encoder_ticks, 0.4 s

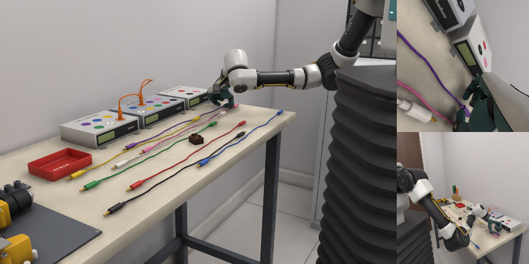R joints -1 34 95 -11 -85 41, 352 -545 4, -35 -32 -88, 68 -73 0, 10, tips 17 29 106, 18 64 108, 7 44 74, -10 40 66, -21 39 59. Torso joints 362. Base. Camera 599 807 390, -11 -94 -33, -99 12 -1
2033,2436,3133,1922,1075,2518,10,17,29,106,18,64,108,7,44,74,-10,40,66,-21,39,59,362,0,0,2048

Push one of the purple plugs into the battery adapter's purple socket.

2033,2429,3123,1915,1086,2519,10,17,29,106,17,64,108,7,44,74,-10,40,66,-22,39,59,362,0,0,2048
